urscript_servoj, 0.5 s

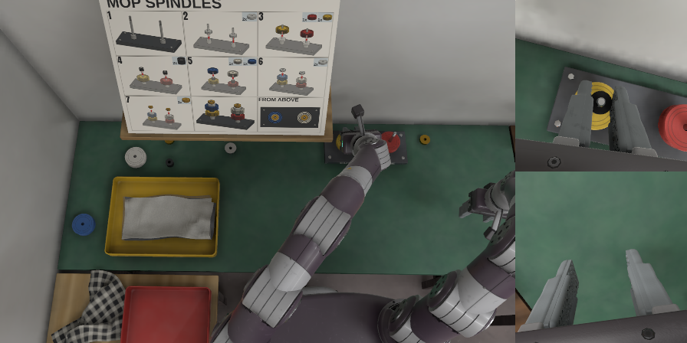R joints 42 19 4 117 0 40 -26, 318 -419 131, -1 0 -100, 26 96 0, 49. L joints -41 43 16 67 -47 33 -103, 572 -143 115, 60 0 -80, -1 -100 -1, 21. Torso joints 635. Base. Camera 79 144 1287, 32 -2 -95, -8 -100 -1
servoj([0.7264, 0.3268, 0.0745, 2.0422, -0.0040, 0.7027, -0.4564]) # right
rq_move(121) # right
servoj([-0.7231, 0.7479, 0.2851, 1.1708, -0.8200, 0.5820, -1.8064]) # left
rq_move(199) # left
set_torso([0.635])
set_base([0.000, 0.000, 0.0000])

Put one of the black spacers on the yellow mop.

servoj([-0.7221, 0.7637, 0.3020, 1.1637, -0.8493, 0.5634, -1.7721]) # left
rq_move(255) # left
set_base([0.000, 0.000, -0.0001])
